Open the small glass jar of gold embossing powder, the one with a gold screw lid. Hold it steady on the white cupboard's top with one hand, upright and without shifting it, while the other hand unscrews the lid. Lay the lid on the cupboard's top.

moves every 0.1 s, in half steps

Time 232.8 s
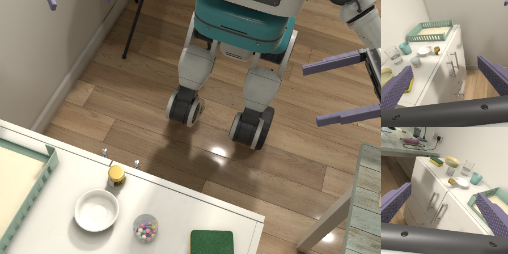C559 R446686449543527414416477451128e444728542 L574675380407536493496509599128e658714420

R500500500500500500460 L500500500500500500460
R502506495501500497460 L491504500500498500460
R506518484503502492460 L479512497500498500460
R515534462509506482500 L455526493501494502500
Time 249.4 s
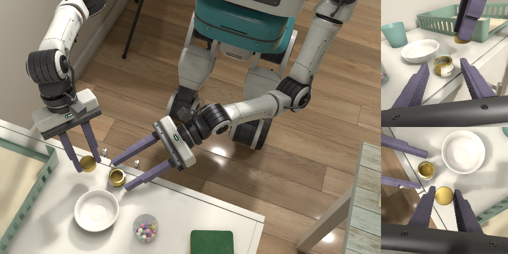C559 R454727360520593468415500447036e446685453 L474733358416525452451500587062e591741428

R487554502500510500500 L576476539508504481500
R498538501 L584474542515504471500
R500522500 L585472544520506466500
R500510500 L585468540519508465500
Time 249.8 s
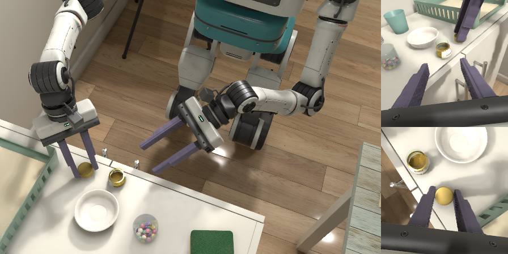C559 R453736360518593467413500451036e445689455 L492728367421546459453500589062e600740424

R500506500500500500515 L583466536519508465500
R500504500 L566470528515506471500
L544476519510504480500
L522488509506502488500
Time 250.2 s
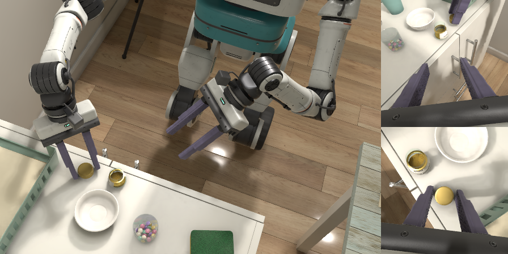C559 R453736360518593467413500451051e445690455 L507721373431565467457500590062e602732414

hold
hold
hold
hold
hold
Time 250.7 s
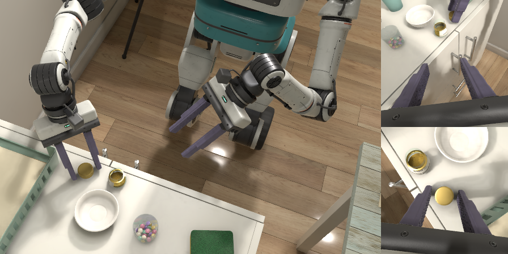C559 R453736360518593467413500451051e445690455 L507721374432566468458500591062e601731413

R497478508
R493454519496502502500
R488430530485504505500e455500546
R487416539474508506500e441508568
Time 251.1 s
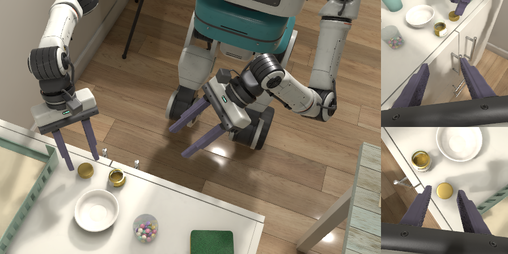C559 R451727364516591462412496452051e439689461 L507721373432566468458500591062e601731413

R490418545466510507500e437514587
R498426547460512510500
R502440546462510509500
R504458536472506507500
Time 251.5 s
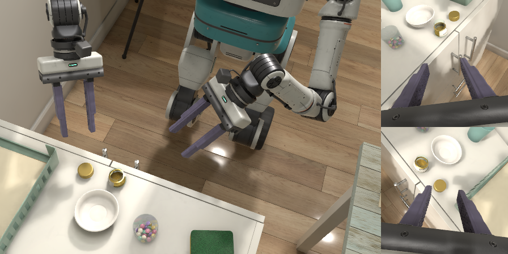C559 R450710374505578437410477464051e427692480 L507721374432566468458500591062e601731413

R503476521484504503500
R503490507
hold
hold
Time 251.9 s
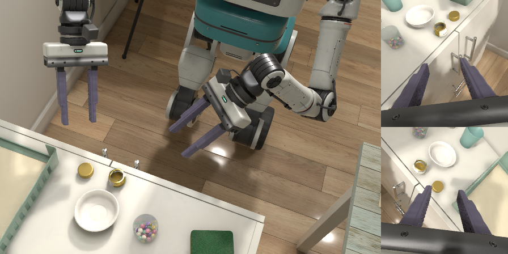C559 R451707377503573431409473468051e425692486 L507721374432566468458500591062e601731413

R500502500
hold
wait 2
R500502500
hold
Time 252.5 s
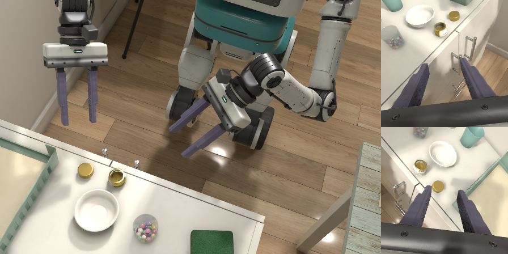C559 R451708377503573432409473467051e425692485 L507721374432566468458500591062e601731413

hold
hold
hold
hold
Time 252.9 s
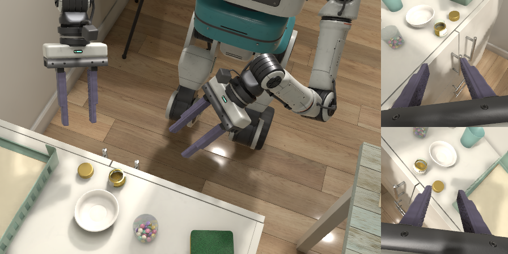C559 R451708377503573432409473467051e425692485 L507721374432566468458500591062e601731413

hold
hold
hold
hold
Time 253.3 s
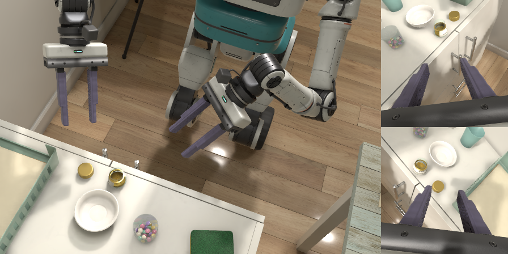C559 R451708377503573432409473467051e425692485 L507721374432566468458500591062e601731413

done
